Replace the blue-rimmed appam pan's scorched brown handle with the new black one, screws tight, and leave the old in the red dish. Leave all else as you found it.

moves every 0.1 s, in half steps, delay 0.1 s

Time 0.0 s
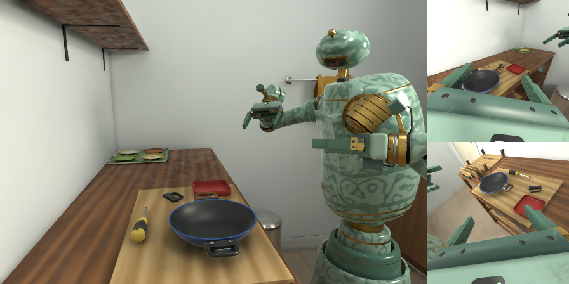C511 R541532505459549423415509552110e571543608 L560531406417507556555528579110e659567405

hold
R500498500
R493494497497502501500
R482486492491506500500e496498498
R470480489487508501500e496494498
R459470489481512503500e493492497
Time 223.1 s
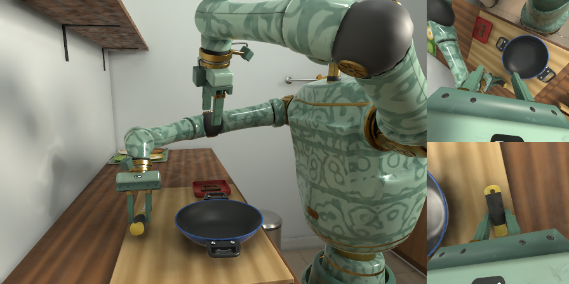C511 R451583419506591458401501487031e498529494 L499516418491590542532542415062e551483343

R502516501502498501500
R502516501
R502512501
R503506499
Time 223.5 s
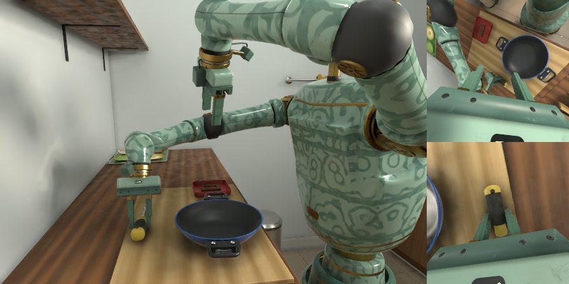C511 R451586419507591459401501486031e498530493 L499516418491590542532542415062e551483343

R501502498
hold
hold
R502502501500500500531
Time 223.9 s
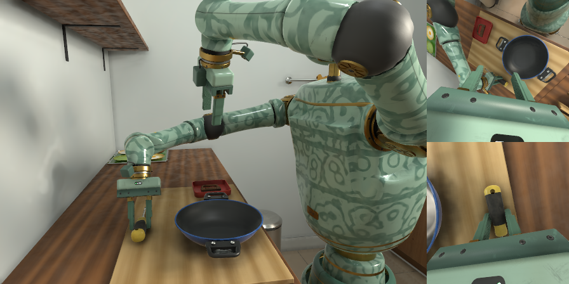C511 R451587419507591459401501486031e498531492 L499516418491590542532542415062e551483343

hold
hold
hold
R500496500
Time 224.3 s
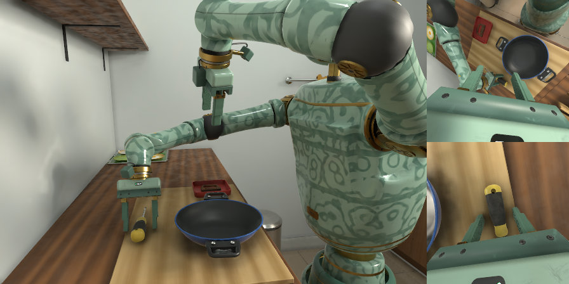C511 R451587419507591459401501486062e498531492 L499516418491590542532542415062e551483343

R499492502
R500486504
R499472513
R498456521
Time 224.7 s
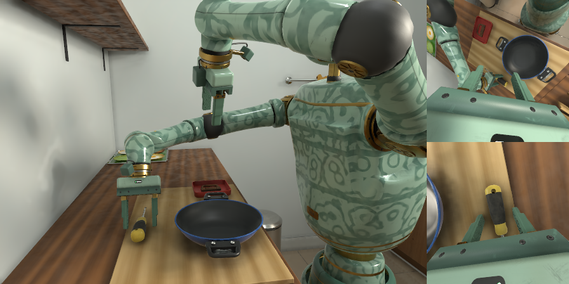C511 R451585419507591459401501485062e498530493 L499516418491590542532542415062e551483343

R497442527
R497432532
R497426532
R495430531
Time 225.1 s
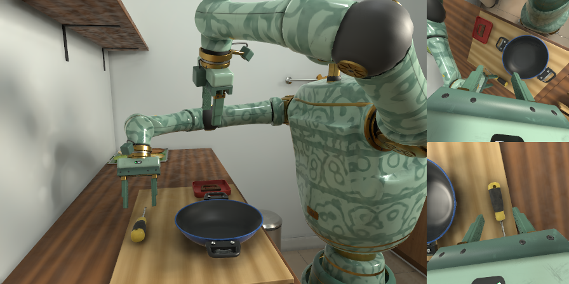C511 R450572425506591459401500486062e496524500 L499516418491590542532542415062e551483343

R497448523
R498468514
R499486506
hold
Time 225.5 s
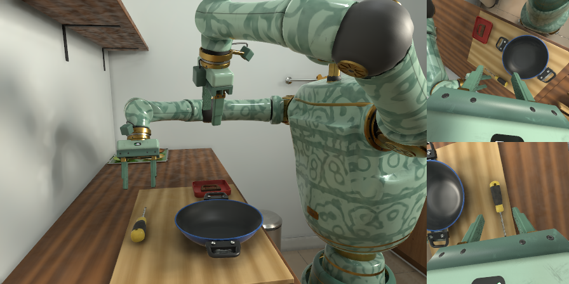C511 R449562430506591459401500486062e496517504 L499516418491590542532542415062e551483343

hold
hold
R502498501
hold
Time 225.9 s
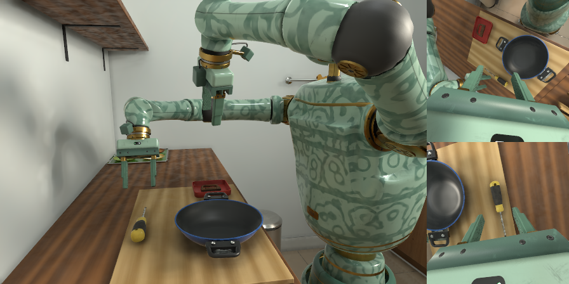C511 R449562430507591459401501485062e496517504 L499516418491590542532542415062e551483343

hold
hold
hold
hold
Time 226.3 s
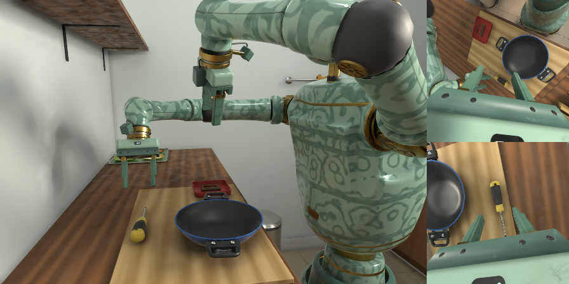C511 R449562430507591459401501485062e496517504 L499516418491590542532542415062e551483343

done
